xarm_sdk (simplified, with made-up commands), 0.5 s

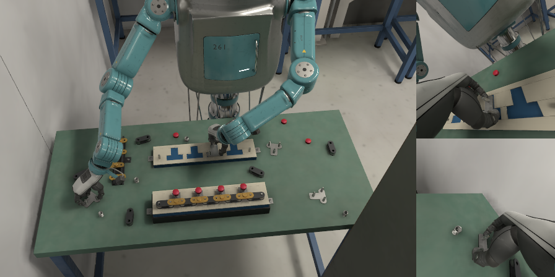R 541 -516 18, 0 0 -100, 34 -94 0, 25, tips 15 19 124, 16 76 125, 6 43 74. L 383 -78 39, 3 -6 -100, 88 48 0, 25, tips 14 -20 124, 15 -74 125, 6 -45 63. Base. Camera 1254 -188 1170, -63 6 -78, 10 100 -1
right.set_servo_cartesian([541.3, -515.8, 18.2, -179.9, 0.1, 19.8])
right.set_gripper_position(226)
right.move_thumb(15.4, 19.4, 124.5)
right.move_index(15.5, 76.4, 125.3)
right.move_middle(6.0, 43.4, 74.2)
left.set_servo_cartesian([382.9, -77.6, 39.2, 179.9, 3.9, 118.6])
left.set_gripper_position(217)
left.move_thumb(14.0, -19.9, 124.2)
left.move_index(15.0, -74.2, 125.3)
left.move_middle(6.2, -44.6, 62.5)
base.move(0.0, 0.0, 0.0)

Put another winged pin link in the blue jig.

right.set_servo_cartesian([541.4, -515.8, 18.7, -179.9, 0.2, 19.8])
right.set_gripper_position(80)
right.move_thumb(16.2, 29.0, 122.5)
right.move_index(16.1, 65.9, 123.4)
right.move_middle(6.0, 43.4, 71.2)
left.set_servo_cartesian([379.6, -76.8, 37.4, 179.8, 3.9, 118.2])
left.set_gripper_position(82)
left.move_thumb(14.2, -30.8, 122.3)
left.move_index(16.1, -63.5, 123.3)
left.move_middle(6.2, -44.7, 62.4)
